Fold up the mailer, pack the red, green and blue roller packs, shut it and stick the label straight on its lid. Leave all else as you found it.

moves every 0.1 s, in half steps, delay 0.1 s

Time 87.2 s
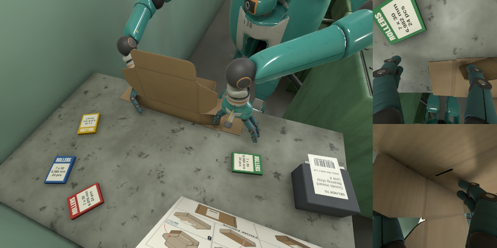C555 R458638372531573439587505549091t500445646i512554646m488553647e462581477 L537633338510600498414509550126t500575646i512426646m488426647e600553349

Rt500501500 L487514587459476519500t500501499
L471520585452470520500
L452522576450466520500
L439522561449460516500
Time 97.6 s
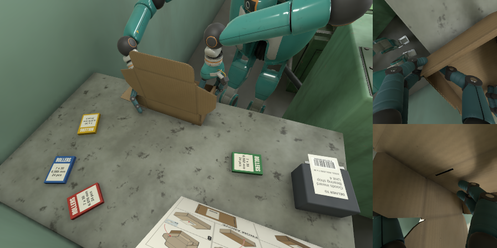C555 R458638372531572438587505549091t500445646i512553646m488553647e462582477 L519635382499600500411499454018t500516642i512478646m488484644e584547359

Lt500503501i500504499m500499500
Lt500505502i500502500m500497501
Lt500505502i500501500m500496501
L500506496500500498500m500497501
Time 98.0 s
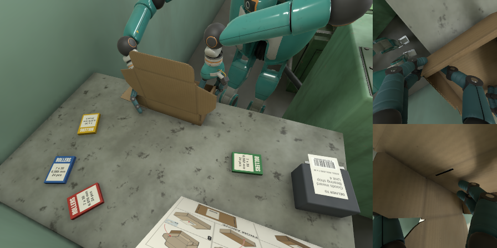C555 R458638372531572438587504549091t500445646i512554646m488553647e462582477 L519635382499600500412499453023t500519644i512478646m488482645e584547359

L501506494500504500500t500499500i500501500m500501500
L503506494500512500500t500497499i500499500m500502499
Rt500500499 L507506493500524498500t500499499i500498500m500500499
Ri500511500 L511508493500536496500t500500499i500497500
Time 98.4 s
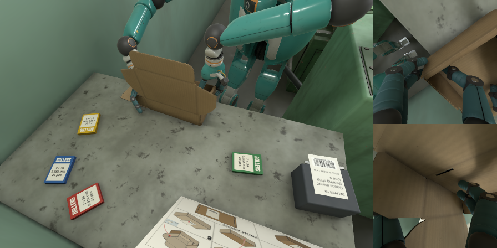C555 R458638372531572438587504549091t500445646i512554646m488553647e462582477 L520635381499600500409499460024t500521644i512477646m488481645e584547358

L514508495502542496500i500499500
Rt500501500i500511501 L512508497500544496500t500503502i500499501m500496502
L505510492494548497500t500496500i500503500m500501501
L500510482488552499500t500488497i500509498m500507499
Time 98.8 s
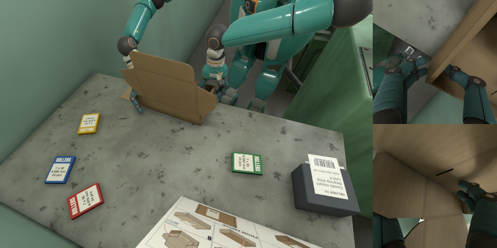C555 R458638372531572439587504549091t500446645i512553647m488553647e462582477 L522636381500600499401500490032t500526645i512475646m488479646e585547358

Ri500511500 L494508474482552503500t500480493i500514496m500513496
L489506465474550506500t500485495i500509497m500510497
L484506457465544509500t500491498i500503500m500508498
L478504456459534511500t500497500i500499501m500506499
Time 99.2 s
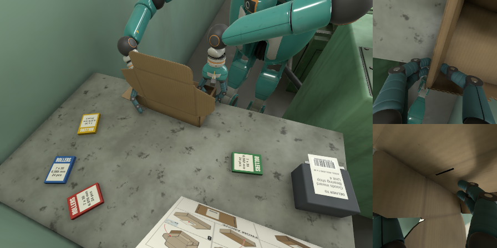C555 R458638372531572438587504549090t500446645i512552647m488553647e462582477 L520637376494599484404499528019t500518643i512484644m488480646e585546358

L476504454453520516500t500500501i500498501m500504499
Ri500513499 L476506454452510520500t500501501m500502500
L478506456452504520500t500502501i500498501m500501500e468500527
Rt500499500 L478506458453500520500i500497501m500501500e466508529
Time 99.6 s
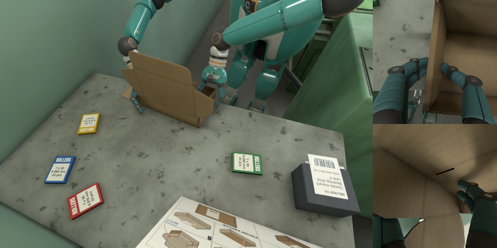C555 R458638372531572438587504549090t500446645i512553647m488553647e462582477 L515637367479586454409499541021t500520645i512482645m488481646e581543361

Ri500513499 L481506465459500519500t500501500m500499500
L486506473469500515500i500497500
L493504483483500507500
Li500499500
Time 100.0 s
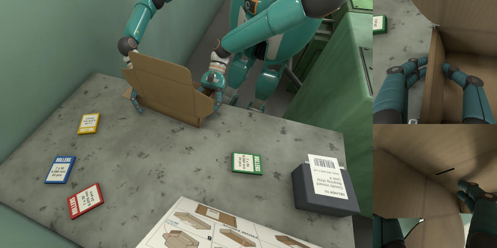C555 R458638372531572438587504549091t500445645i512553647m488553647e462582477 L512637360469568434409499542026t500523645i512479646m488481646e575546367

L500504496498498500500t500495498i500503499m500503499
L500504498t500489497i500507498m500507498
Ri500513499 L500504498500500500500t500483494i500511496m500511496
Ri500513499 Lt500481492i500512496m500513495
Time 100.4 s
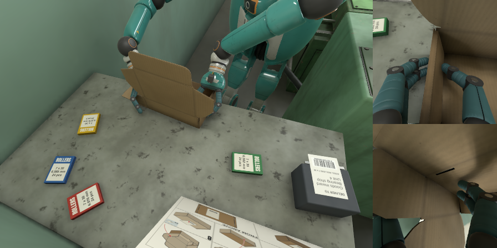C555 R458638372531572438587504548091t500445645i512553647m488553647e462582477 L512637359469567432409499541020t500520644i512482645m488483645e574547367

Rt500500501i500513498 L500502498
R498502498500500500500 L498502498t500481492i500510497m500514495
hold
Rt500501500i500505499 Lt500482493m500515495
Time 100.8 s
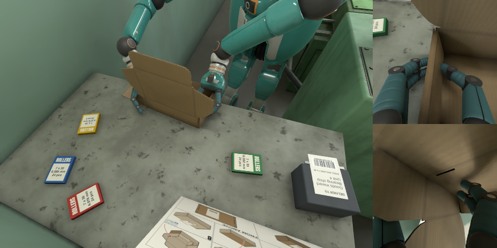C555 R458638372533572439588501548095t500445646i512561646m488553647e462582477 L512637359469566432409499541017t500518644i512484644m488483645e574547367

Ri500492501 Lt500483493i500511497
Ri500490501 Li500511496
R502508504500500502500i500491501 L502504504t500486494i500509497m500512496
R505516512501498508500 L502506506t500489496i500507498m500510497
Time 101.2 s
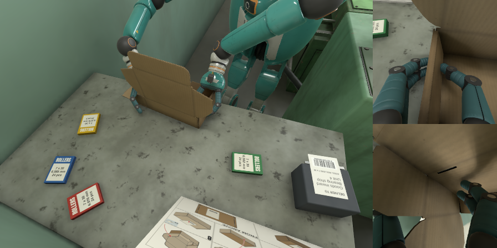C555 R458637371531572438587504548091t500446646i512557646m488553647e462582477 L512637359469566432409499541017t500518644i512484645m488483645e574546367

R503516514501496512500 L504506506t500485494i500510497m500514495
R497508512503498508500 Lt500486494i500509497m500513495
R489496507502502504500t500502500i500496501m500497500 Lt500483493i500510497m500514495
R482478501502504502500 Lt500478490i500513495m500517493
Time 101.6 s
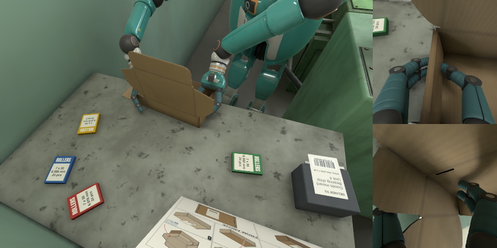C555 R458637373528574438587508549090t500446646i512553646m488553647e461580479 L512637360469566432409499541017t500518644i512485645m488484645e574546367

R480460500500504500500i500497500 Lt500481492i500511496m500515494
R479450510500504500500t500503500i500496500m500497500 Lt500482492
R480446524t500499500i500500499m500499500 L502504500
R494448543t500502500i500498500m500497500 L502504500502502502500
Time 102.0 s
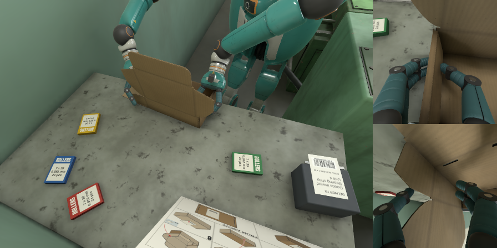C555 R453628375525574438588509546083t500449646i512549647m488550647e459576481 L512637359469566432409499541016t500518644i512484645m488484646e574546367

R509458557t500500499i500501500m500501500 L504504500502504504500
R523474558m500501500 L504504500505504510500
R526486548m500501500 L504502500507506513500
R516496527i500501500 L504502500507506511500t500481492i500512496m500517494
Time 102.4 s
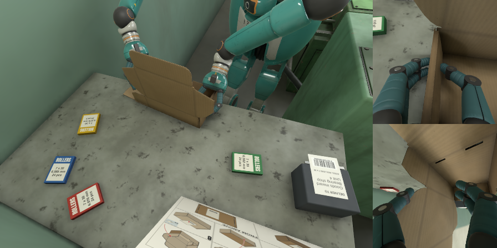C555 R456619386525574438588509546083t500449645i512549647m488550647e457568493 L513637359464566435410494544015t500517644i512485645m488484645e576546365

L502502500505504510500t500478490i500513495m500519493
Lt500475488i500515494m500520492
L500502500t500474487i500515494m500521491
Lt500476487i500514494
